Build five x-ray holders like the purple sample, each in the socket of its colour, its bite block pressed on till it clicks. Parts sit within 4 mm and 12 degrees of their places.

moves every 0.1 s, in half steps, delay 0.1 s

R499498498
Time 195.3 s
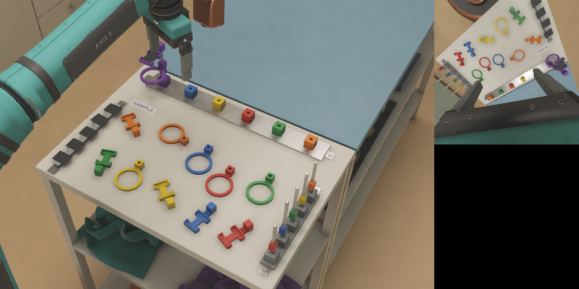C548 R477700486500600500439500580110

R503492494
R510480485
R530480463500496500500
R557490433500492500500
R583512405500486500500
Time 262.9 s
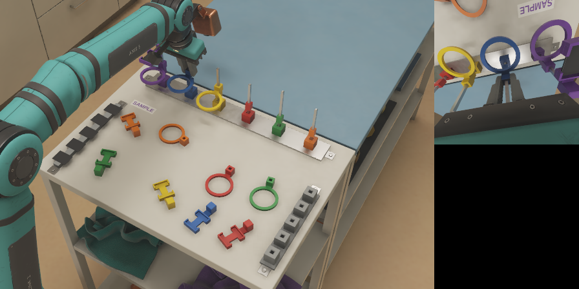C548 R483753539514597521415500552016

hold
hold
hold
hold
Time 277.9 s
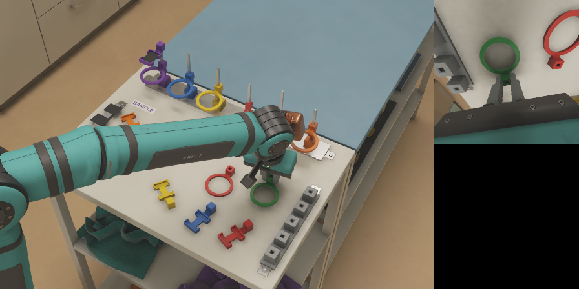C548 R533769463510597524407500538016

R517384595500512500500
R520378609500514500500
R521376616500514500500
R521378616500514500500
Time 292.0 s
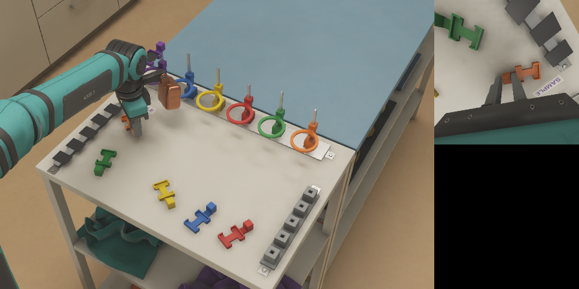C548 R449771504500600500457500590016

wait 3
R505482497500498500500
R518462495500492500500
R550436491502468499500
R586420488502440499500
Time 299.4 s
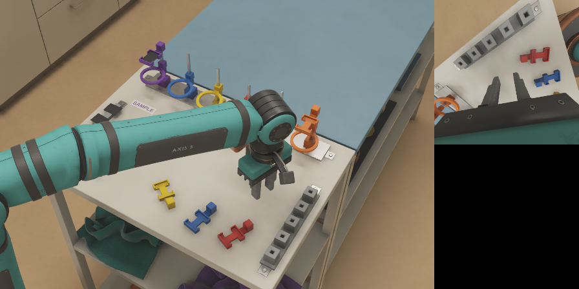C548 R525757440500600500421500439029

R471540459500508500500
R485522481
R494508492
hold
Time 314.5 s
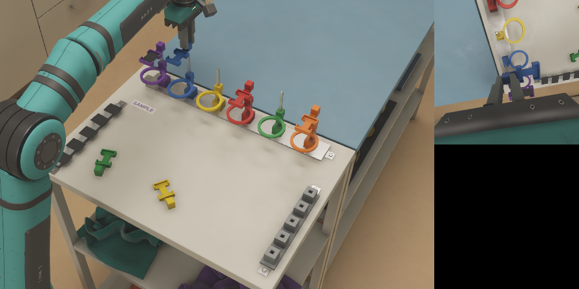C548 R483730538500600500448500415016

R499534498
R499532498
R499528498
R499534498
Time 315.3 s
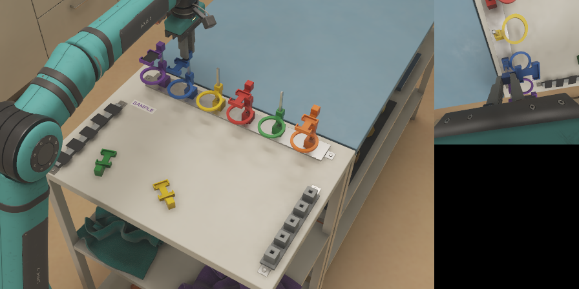C548 R482736538501600502448502415016

R500538500
hold
R500536500
R500526500
R498516501
R498506501
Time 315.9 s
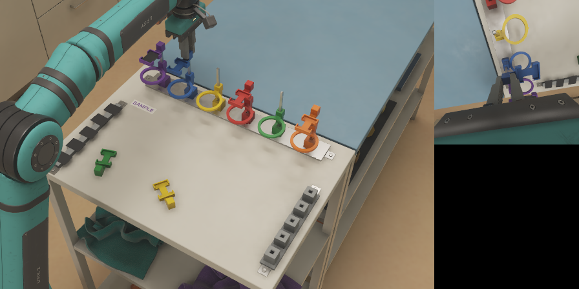C548 R483736538500600501448501415016

R497498499498500501510
R498496496498500501509
R497490495500500500500
hold
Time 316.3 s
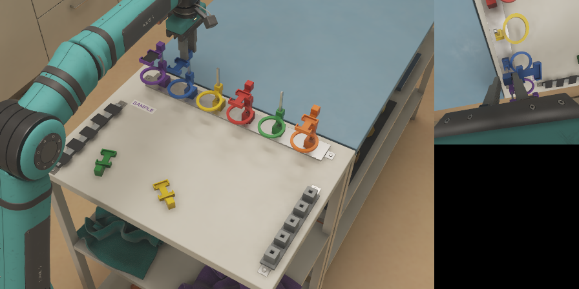C548 R483736538500600500448500415025

hold
hold
R501498497
hold
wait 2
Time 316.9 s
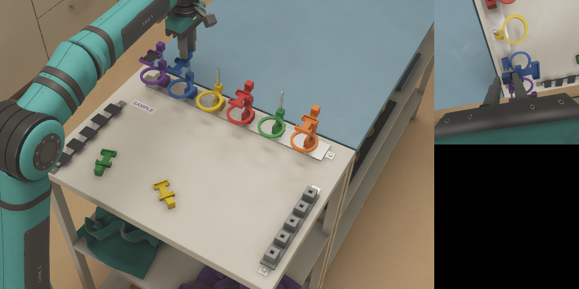C548 R483736538500600500448500415025

R499482498
R498466496
R492448489
R482446475500498500500
R461462448500494500500
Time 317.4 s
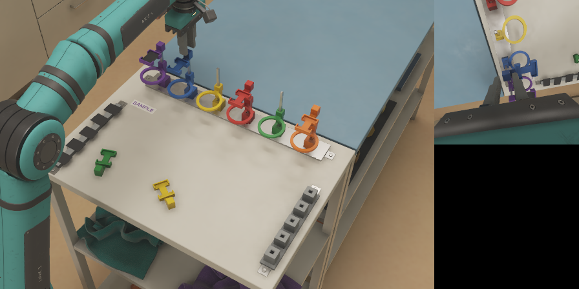C548 R482732538500600500448500415025

R440484421500490500500
R420512398500488500500
R412532386500486500504
R412550386500486500500
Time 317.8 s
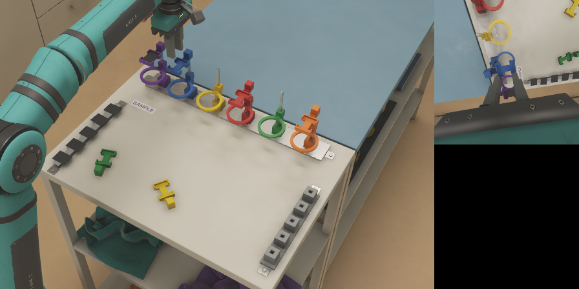C548 R471729524500600500453500412027

R412558386500484500500
R413564388500484500500
R414566390500484500500
R415568392501486502500
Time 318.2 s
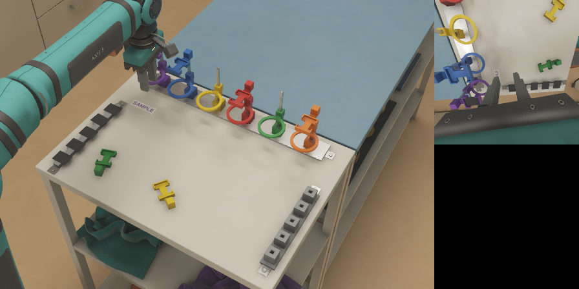C548 R458738507501600500460500408029

R415568392501486502500
R416570391499486503500
R418568394498484501500
R423566403498486501500
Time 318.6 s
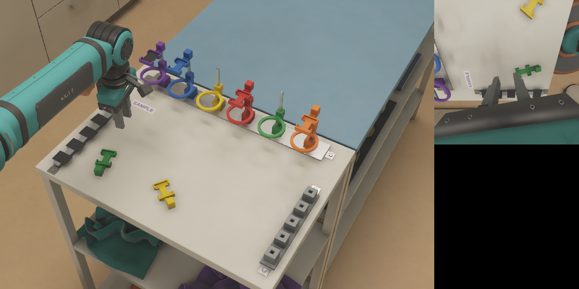C548 R443750488500600501468501405029

R431562414500488500500
R450554436500492500500
R469542460
R486524483
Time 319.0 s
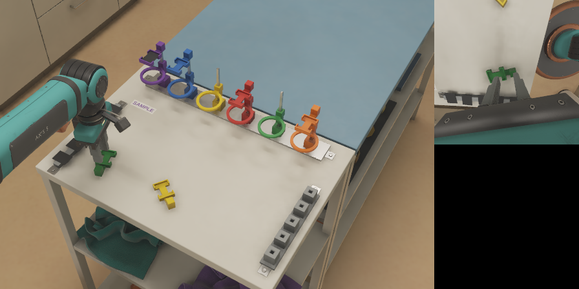C548 R430763472501600500476500403029

hold
hold
hold
hold
hold
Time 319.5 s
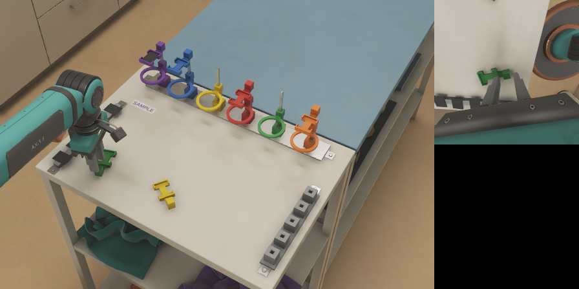C548 R429765471500600500476500403029

hold
R497498499
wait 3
R499510498
R499520498
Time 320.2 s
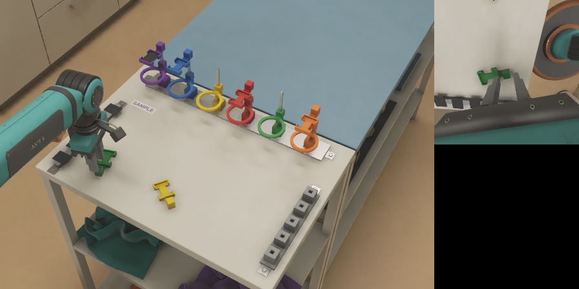C548 R429765471500600500476500403029

R497530499
R497528499
R497520499
hold
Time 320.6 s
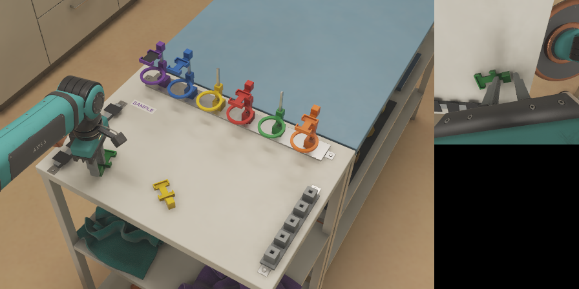C548 R429770471500600500476500403029

hold
R499498498500500500471
hold
hold
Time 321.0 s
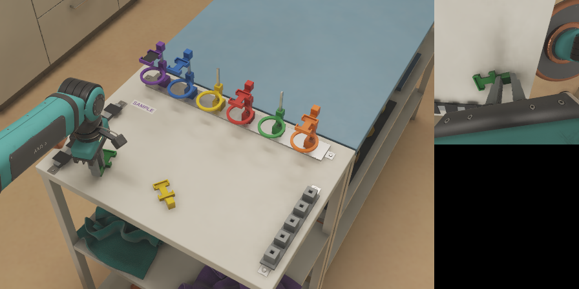C548 R429771471500600500476500403016

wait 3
R507482501500502500500
R518466504500508500500
R548448513500538500500
R577442520500570500500
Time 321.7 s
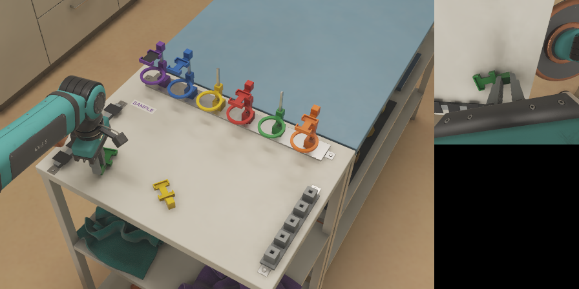C548 R430769471500600500475500403016

R604442528500598500500
R617444532502608499500
R623448534501614497500
R624450533501614497500
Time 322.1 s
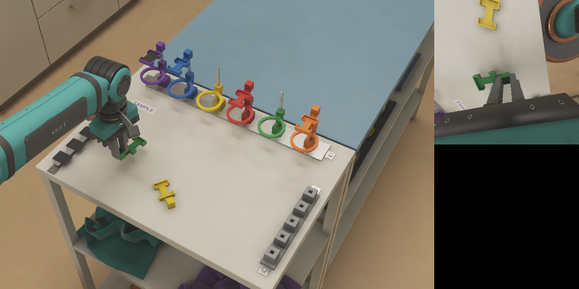C548 R446759476499600500432499427016

R624452533499616498500
R624452533499616498500
R624450533499616498500
R624450533499616498500
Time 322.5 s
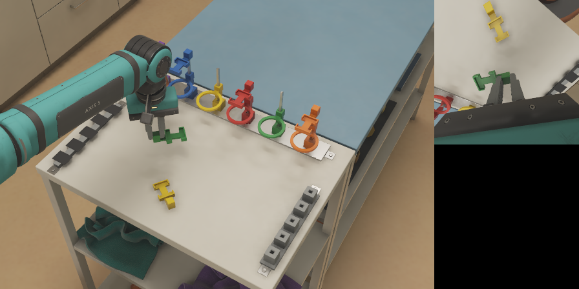C548 R470750483499600500400499497016

R624450533499616498500
R624450533499616498500
R623450534499614498500
R624450536499614498500
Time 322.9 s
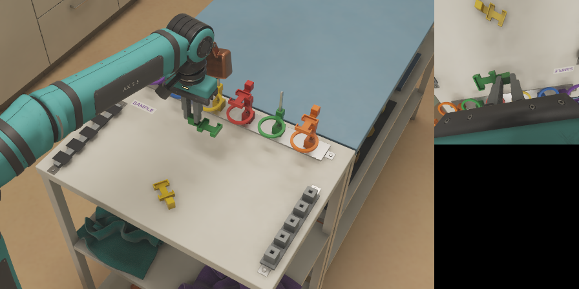C548 R489743488499600500417500555016

R623450534499616498500
R625452535499616498500
R624452533499616498500
R623452534499614498500
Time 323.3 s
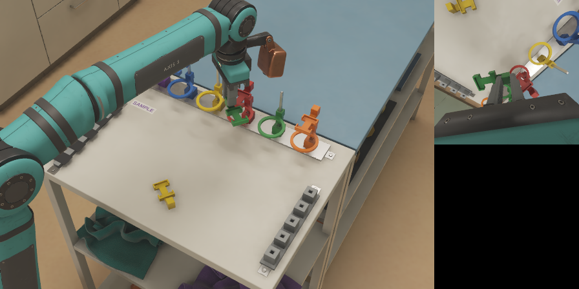C548 R511734494499600500472500596016

R617456532499608498500
R609462530500596500500
R585480523500568500500
R559494516500538500500
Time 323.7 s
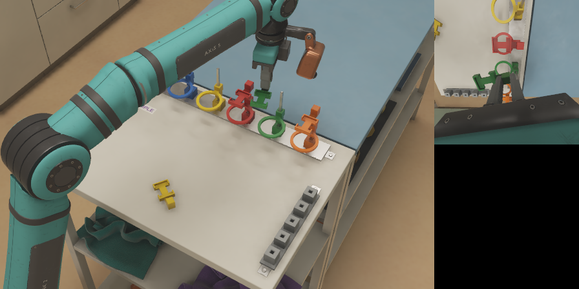C548 R532727500500600499537501593016

R529500507
R511500503
hold
hold
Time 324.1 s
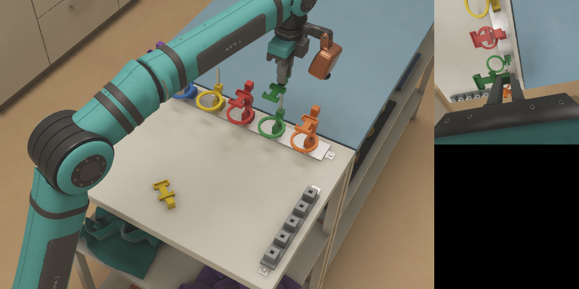C548 R540726503499600499552501585016

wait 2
R497514499
R497530499
R499544498
R499544498
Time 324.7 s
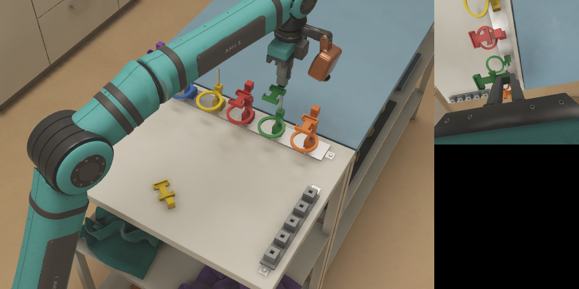C548 R540729503499600499552501586016

R499540498
R499534498
R500530500
R500528500
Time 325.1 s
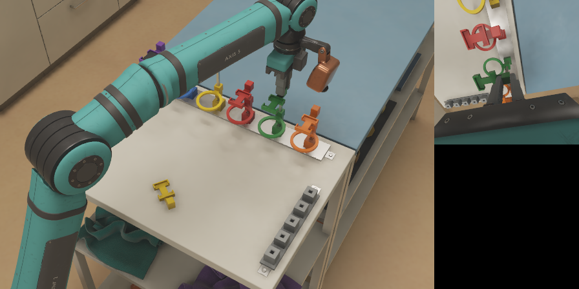C548 R540736503499600499552501586016

R500534500
R500540500
R500540500
R501540502498500501500
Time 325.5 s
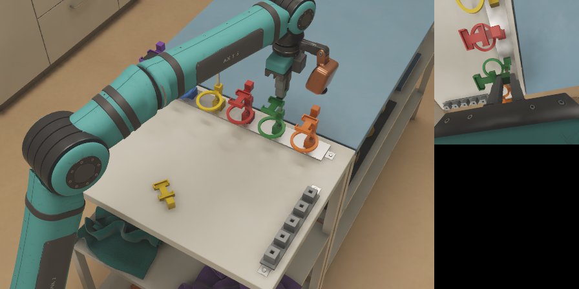C548 R540737503500600500552499586016

hold
hold
hold
R502528499
R500518500
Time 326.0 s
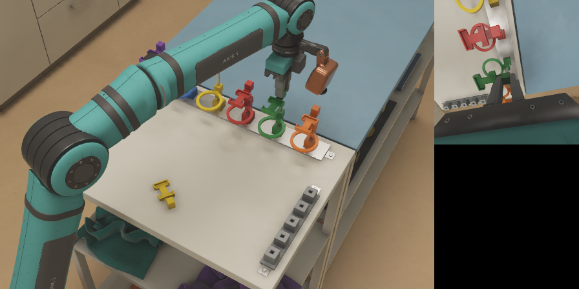C548 R540737503501600501552499586016

R500506500
R500498500498500501510
R499496498500500500509
hold
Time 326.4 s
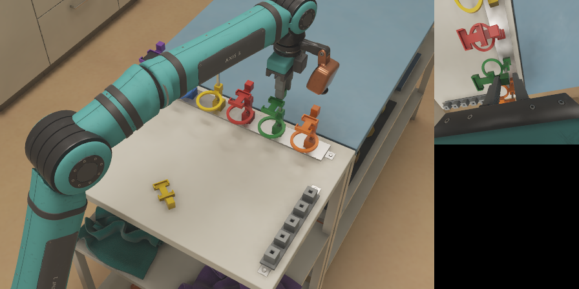C548 R541738503499600499552501586026

hold
hold
hold
R499482498
R496466497
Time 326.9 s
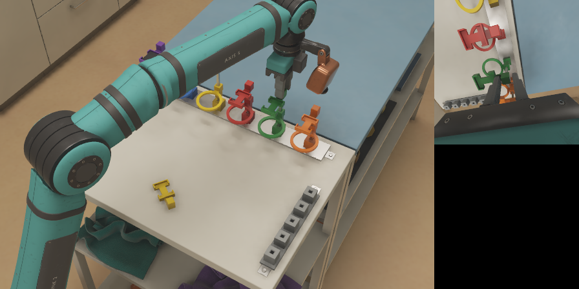C548 R540737503500600500552500586025

R488448491
R476446481500496500500
R450460457500484500500
R424486434500472500500
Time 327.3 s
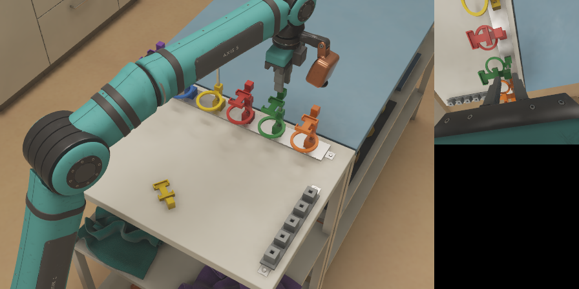C548 R539730502500600500551500586025

R400512415500462500500
R391530407500456500504
R390546405500452500500
R391556407500452500500
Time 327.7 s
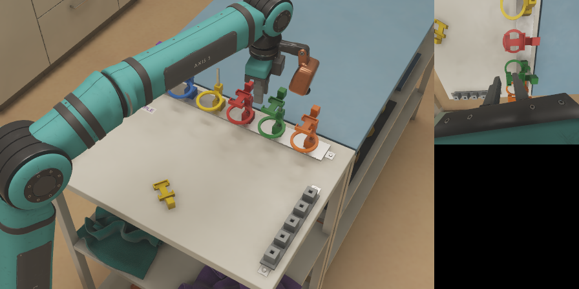C548 R522732487500600500530500595029

R392562408500452500500
R392566408500454500500
R394568409500454500500
R394568409500454500500
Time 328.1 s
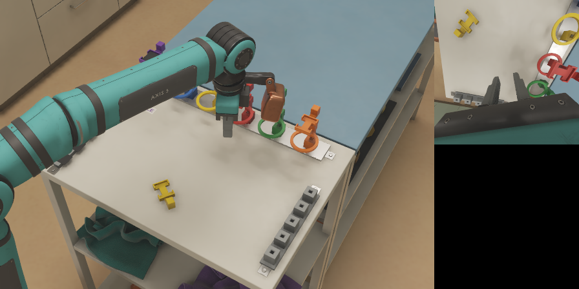C548 R505742473500600500505500600029

R395566411500452500500
R396566413500454500500
R404564418500458500500
R416562427500462500500
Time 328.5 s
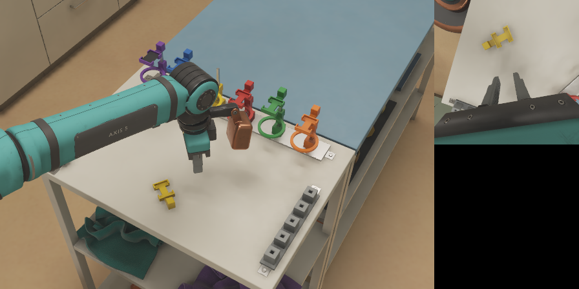C548 R487754457500600500476500597029

R438552447498474501500
R461540466
R481522485498496501500
R492510493
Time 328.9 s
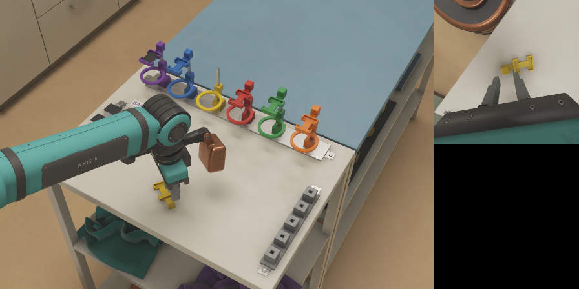C548 R475765447500600500459500591029

R496500497
hold
hold
R499508498
R499520498
